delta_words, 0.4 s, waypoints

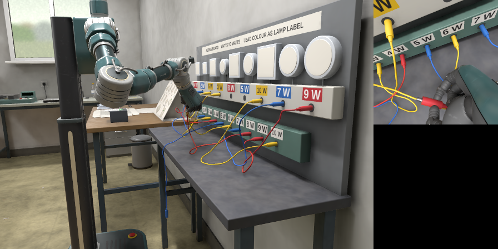R 6 141 1187, -26 65 71, 83 53 -18, 2, tips 18 34 107, 18 56 109, 6 46 63, -10 44 56, -22 42 51. Base. Camera 1085, 0 18 98, 100 3 0

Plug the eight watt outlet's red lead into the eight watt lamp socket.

R right 50 up 28 near 24 tipaway 9 cw 22 tipleft 16 close 2t501508496i501492496m500500500r500500500l500500500 B500500500
